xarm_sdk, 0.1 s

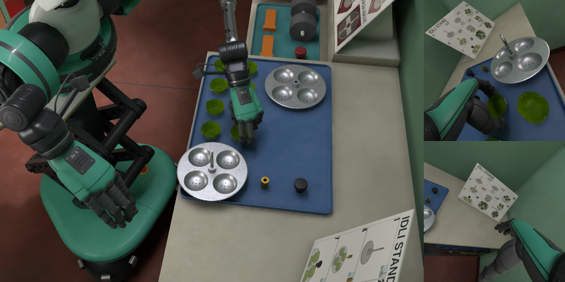R 447 -395 319, 0 0 -100, 99 -10 0, 96, tips 15 -12 123, 21 106 124, 4 106 125, -13 107 122, -28 104 102. L 518 60 33, -1 -1 -100, -72 70 0, 52, tips 15 -14 124, 24 -80 125, 6 -81 125, -10 -40 66, -21 -39 59. Base. Camera 827 -714 1073, -28 54 -79, 90 44 -1
right.set_servo_cartesian([447.1, -394.6, 318.7, -179.8, 0.0, 84.2])
right.set_gripper_position(850)
right.move_thumb(15.0, -12.0, 123.1)
right.move_index(21.1, 105.7, 124.2)
right.move_middle(4.0, 106.3, 125.3)
right.move_ring(-12.5, 106.7, 121.6)
right.move_little(-28.1, 104.4, 102.2)
left.set_servo_cartesian([517.9, 60.3, 33.0, -179.9, -0.5, -134.3])
left.set_gripper_position(457)
left.move_thumb(15.4, -14.0, 123.9)
left.move_index(23.8, -79.9, 125.0)
left.move_middle(5.8, -81.3, 125.0)
left.move_ring(-9.7, -40.0, 66.3)
left.move_little(-21.0, -39.3, 59.4)
base.move(0.0, 0.0, 0.0)

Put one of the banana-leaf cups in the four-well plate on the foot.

right.set_servo_cartesian([447.2, -394.5, 318.7, -179.8, 0.0, 84.2])
left.set_servo_cartesian([518.0, 60.2, 33.3, -179.9, -0.5, -134.3])
left.set_gripper_position(448)
left.move_thumb(15.4, -14.0, 124.9)
left.move_index(23.8, -79.9, 126.0)
left.move_middle(5.8, -80.3, 125.0)
left.move_ring(-9.8, -40.1, 65.6)
left.move_little(-20.7, -39.3, 59.4)
